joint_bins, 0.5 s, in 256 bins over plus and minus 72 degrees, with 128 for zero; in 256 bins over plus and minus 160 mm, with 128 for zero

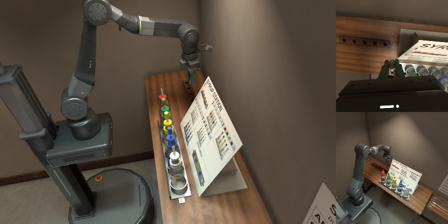R joints -8 36 71 0 72 -2, 609 10 231, 1 1 -100, 16 -99 -1, 16. Torso joints 501. Base. Camera 425 -963 892, 4 76 -65, 98 -15 -11

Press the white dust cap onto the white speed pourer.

148 119 134 128 131 108 0 128 128 128 128
